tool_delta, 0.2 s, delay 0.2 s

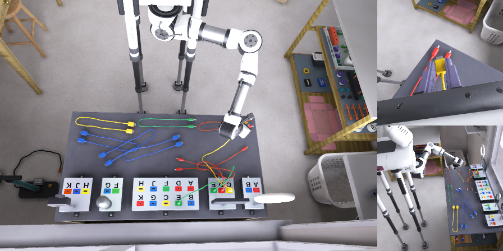R 393 1116 498, 57 68 46, 68 -8 -72, 19. Base. Camera 1980, 9 92 39, 99 -10 0

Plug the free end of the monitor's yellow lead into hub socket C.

R491451415505476483481 B500500500
